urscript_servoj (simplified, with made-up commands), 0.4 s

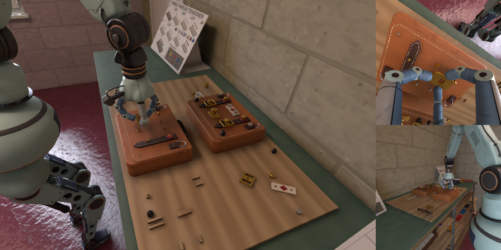R joints 56 23 112 10 41 -136, 240 -379 99, 0 0 -100, 31 95 0, 30, tips 0 -22 131, 21 11 132, -21 11 132. Torso joints 279. Base. Camera 2 -853 503, 52 58 -63, 76 -65 3
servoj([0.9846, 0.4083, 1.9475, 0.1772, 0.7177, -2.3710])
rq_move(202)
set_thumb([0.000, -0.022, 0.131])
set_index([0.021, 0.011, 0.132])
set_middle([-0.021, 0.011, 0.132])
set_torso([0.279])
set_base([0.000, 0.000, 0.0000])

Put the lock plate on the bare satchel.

servoj([1.0194, 0.4340, 1.9643, 0.1810, 0.6730, -2.4262])
rq_move(228)
set_thumb([0.000, -0.019, 0.130])
set_index([0.012, 0.008, 0.127])
set_middle([-0.011, 0.008, 0.127])
